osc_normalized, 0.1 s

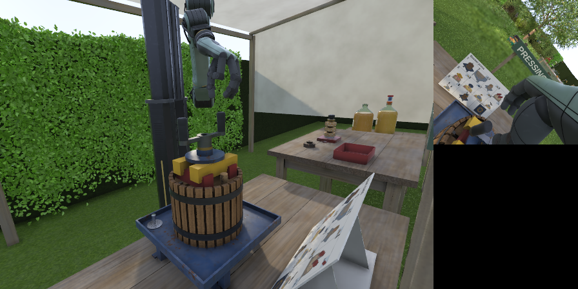R 255 -382 505, -8 -19 -98, 87 -49 3, 49, tips 19 22 148, 31 90 149, 8 90 150, -13 49 79. Base. Camera 412 -1020 519, -25 93 -26, 97 25 -3

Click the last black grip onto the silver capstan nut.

[0.001, -0.001, 0.040, 0.000, 0.000, 0.000, 0.03, 0.000, -0.021, 0.000, 0.000, 0.022, 0.000, 0.000, 0.024, 0.000, 0.000, 0.000, 0.000, 0.000, 0.000, 0.000]
